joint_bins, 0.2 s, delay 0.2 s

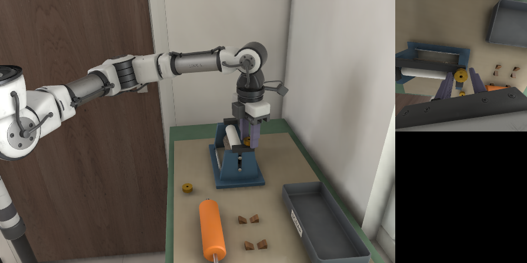R joints -52 89 81 93 -89 -99 133, 784 61 152, 1 0 -100, 13 -99 0, 38. Torso joints 640. Base. Camera 463 -614 583, 22 85 -48, 96 -28 -5

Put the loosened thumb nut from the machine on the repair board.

128 127 127 128 128 127 151 42 128 128 128 128
